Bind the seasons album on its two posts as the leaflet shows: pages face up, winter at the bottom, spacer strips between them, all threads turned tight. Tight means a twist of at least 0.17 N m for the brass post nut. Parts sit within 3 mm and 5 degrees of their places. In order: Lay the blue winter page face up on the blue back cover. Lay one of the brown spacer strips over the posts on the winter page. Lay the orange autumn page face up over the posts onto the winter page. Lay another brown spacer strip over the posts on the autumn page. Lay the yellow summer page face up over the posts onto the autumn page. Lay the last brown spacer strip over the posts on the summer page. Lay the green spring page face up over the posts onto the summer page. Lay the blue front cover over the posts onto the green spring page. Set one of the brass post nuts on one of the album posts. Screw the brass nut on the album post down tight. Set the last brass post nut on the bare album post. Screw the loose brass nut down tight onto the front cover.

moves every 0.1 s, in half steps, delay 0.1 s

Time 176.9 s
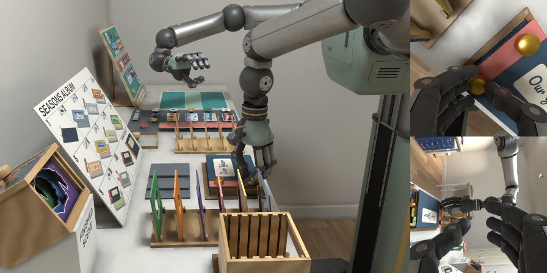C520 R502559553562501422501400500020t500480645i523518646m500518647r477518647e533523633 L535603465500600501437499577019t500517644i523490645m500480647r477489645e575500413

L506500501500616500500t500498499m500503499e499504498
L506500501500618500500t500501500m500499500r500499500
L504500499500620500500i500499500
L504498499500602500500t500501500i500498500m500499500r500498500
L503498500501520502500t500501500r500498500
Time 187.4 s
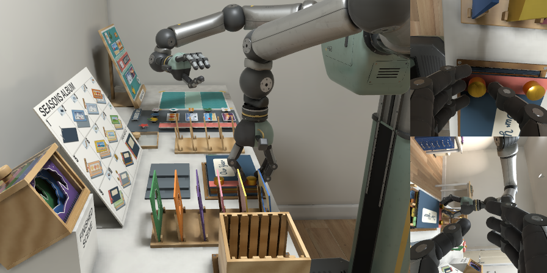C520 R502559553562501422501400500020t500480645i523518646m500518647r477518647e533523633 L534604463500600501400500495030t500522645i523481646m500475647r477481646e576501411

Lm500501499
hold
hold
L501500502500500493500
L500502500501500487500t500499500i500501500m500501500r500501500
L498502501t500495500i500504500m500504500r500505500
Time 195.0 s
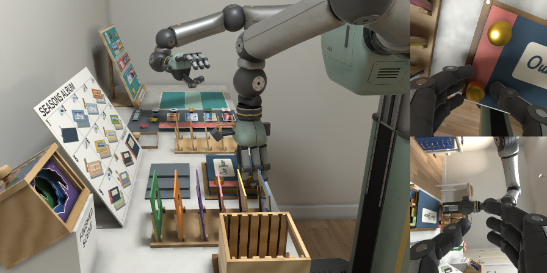C520 R502559553562501422501400500020t500480645i523518646m500518647r477518647e533523633 L532604465502600495470505595037t500525644i523483645m500470646r477473647e570498417

Lt500503501i500495501m500503500
Lt500503501m500503500
Lt500504501m500503500
Lm500503500
hold
L501494502
L501484502
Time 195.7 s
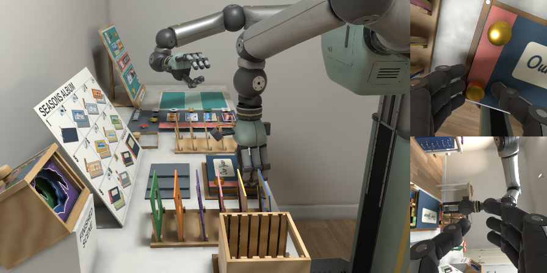C520 R502559553562501422501400500020t500480645i523518646m500518647r477518647e533523633 L532604465502600495470505595033t500526645i523476646m500475647r477475646e570498417

L503466500t500501500
L504446499t500499500
L511430502t500498500
L517420503
L522418504e528450502
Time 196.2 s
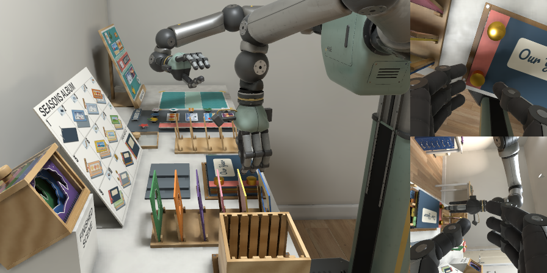C520 R502559553562501422501400500020t500480645i523518646m500518647r477518647e533523633 L533593465502600495470505595034t500528645i523476646m500476647r477475646e573494416

L530420503e534440505
L527432503e530454503
L520450503
L511474502
L504490499
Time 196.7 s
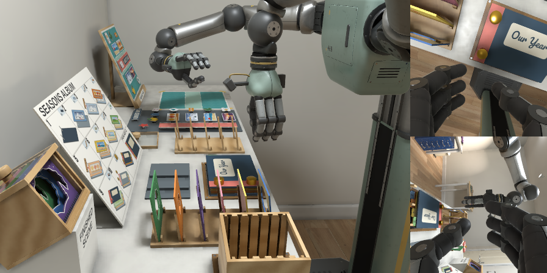C520 R502559553562501422501400500020t500480645i523518646m500518647r477518647e533523633 L539574466501600495470505595033t500526645i523476646m500476647r477475646e582482415

hold
L501498502
hold
hold
hold
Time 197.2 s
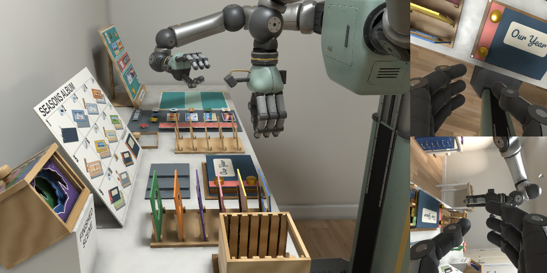C520 R502559553562501422501400500020t500480645i523518646m500518647r477518647e533523633 L540573466502600495470505595033t500526645i523476646m500476647r477475646e583481415

hold
hold
hold
hold
hold
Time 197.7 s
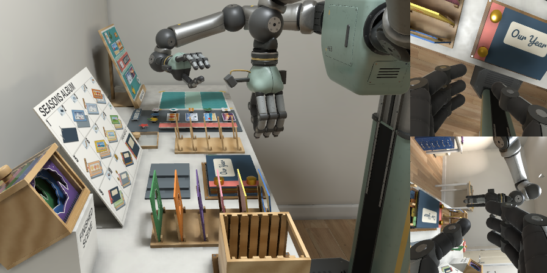C520 R502559553562501422501400500020t500480645i523518646m500518647r477518647e533523633 L540573466502600495470505595033t500526645i523476646m500476647r477475646e583481415

hold
hold
hold
hold
hold
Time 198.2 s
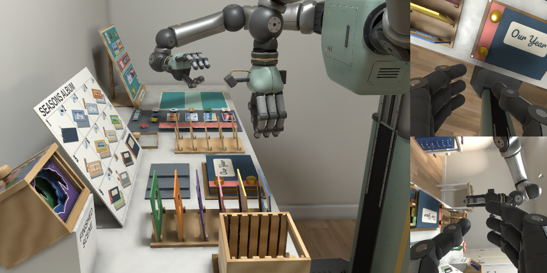C520 R502559553562501422501400500020t500480645i523518646m500518647r477518647e533523633 L540573466502600495470505595033t500526645i523476646m500476647r477475646e583481415

done
